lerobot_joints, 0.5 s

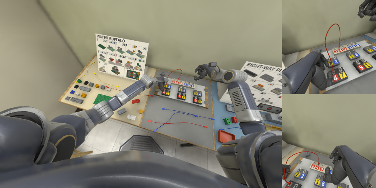R joints 71 51 -73 84 61 -51 24, 581 -318 206, 17 47 -87, 97 -25 6, 18, tips 17 24 106, 17 70 107, 6 43 75, -10 40 67, -21 39 59. L joints -2 35 -49 61 27 -41 42, 544 -134 83, -10 -49 -87, -98 20 0, 9, tips 17 -29 105, 18 -61 105, 6 -44 72, -10 -41 65, -22 -39 58. Torso joints 649. Base. Camera 100 5 731, 49 5 -87, 9 -100 0
{"right_j1.pos": 70.8, "right_j2.pos": 50.9, "right_j3.pos": -73.4, "right_j4.pos": 84.1, "right_j5.pos": 61.4, "right_j6.pos": -51.4, "right_j7.pos": 24.3, "right_grip.pos": 19, "right_thumb_x.pos": 16.7, "right_thumb_y.pos": 24.0, "right_thumb_z.pos": 106.3, "right_index_x.pos": 17.1, "right_index_y.pos": 70.4, "right_index_z.pos": 107.4, "right_middle_x.pos": 6.1, "right_middle_y.pos": 43.5, "right_middle_z.pos": 74.8, "right_ring_x.pos": -9.9, "right_ring_y.pos": 40.2, "right_ring_z.pos": 66.6, "right_little_x.pos": -20.8, "right_little_y.pos": 39.3, "right_little_z.pos": 59.5, "left_j1.pos": -2.4, "left_j2.pos": 35.4, "left_j3.pos": -48.9, "left_j4.pos": 61.5, "left_j5.pos": 27.3, "left_j6.pos": -40.8, "left_j7.pos": 41.8, "left_grip.pos": 9, "left_thumb_x.pos": 16.8, "left_thumb_y.pos": -28.9, "left_thumb_z.pos": 104.9, "left_index_x.pos": 18.3, "left_index_y.pos": -61.4, "left_index_z.pos": 105.4, "left_middle_x.pos": 6.1, "left_middle_y.pos": -43.6, "left_middle_z.pos": 72.4, "left_ring_x.pos": -9.9, "left_ring_y.pos": -40.6, "left_ring_z.pos": 64.9, "left_little_x.pos": -21.6, "left_little_y.pos": -39.0, "left_little_z.pos": 58.3, "t1.pos": 648.7, "forward.pos": 0.0, "left.pos": 0.0, "turn_left.pos": 0.0}

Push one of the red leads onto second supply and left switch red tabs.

{"right_j1.pos": 70.8, "right_j2.pos": 50.9, "right_j3.pos": -73.4, "right_j4.pos": 84.1, "right_j5.pos": 61.4, "right_j6.pos": -51.4, "right_j7.pos": 24.4, "right_grip.pos": 19, "right_thumb_x.pos": 16.8, "right_thumb_y.pos": 24.3, "right_thumb_z.pos": 106.3, "right_index_x.pos": 17.0, "right_index_y.pos": 70.5, "right_index_z.pos": 107.4, "right_middle_x.pos": 6.1, "right_middle_y.pos": 43.5, "right_middle_z.pos": 74.9, "right_ring_x.pos": -10.0, "right_ring_y.pos": 41.0, "right_ring_z.pos": 66.2, "right_little_x.pos": -20.5, "right_little_y.pos": 39.3, "right_little_z.pos": 59.4, "left_j1.pos": -7.1, "left_j2.pos": 36.1, "left_j3.pos": -48.2, "left_j4.pos": 55.0, "left_j5.pos": 26.0, "left_j6.pos": -35.8, "left_j7.pos": 44.0, "left_grip.pos": 11, "left_thumb_x.pos": 16.8, "left_thumb_y.pos": -28.9, "left_thumb_z.pos": 105.9, "left_index_x.pos": 17.2, "left_index_y.pos": -65.4, "left_index_z.pos": 107.4, "left_middle_x.pos": 6.1, "left_middle_y.pos": -43.6, "left_middle_z.pos": 74.4, "left_ring_x.pos": -9.9, "left_ring_y.pos": -40.6, "left_ring_z.pos": 65.9, "left_little_x.pos": -21.6, "left_little_y.pos": -39.0, "left_little_z.pos": 59.3, "t1.pos": 648.7, "forward.pos": 0.1, "left.pos": 0.1, "turn_left.pos": 0.0}
